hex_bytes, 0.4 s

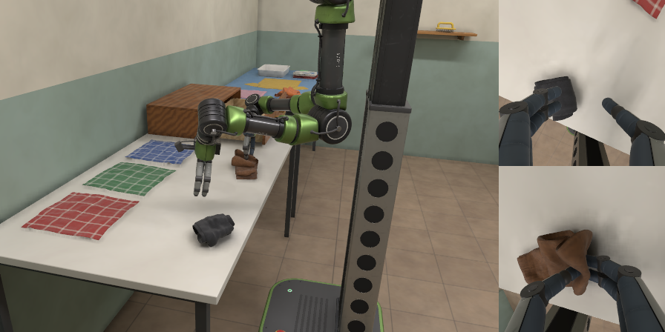R 7 610 1634, -7 94 -32, 22 33 92, 1, tips 0 -8 141, 12 10 144, -12 11 145. L -128 505 1109, -14 99 -2, -15 0 99, 59, tips 0 39 146, 12 -38 147, -12 -38 146. Base. Camera 642, 1 37 93, 100 -3 0

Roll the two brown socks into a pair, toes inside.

8007F77E37A580280DDED80067B8B980093487A80093C883800800800800800800872800800800800800800800800800800800800
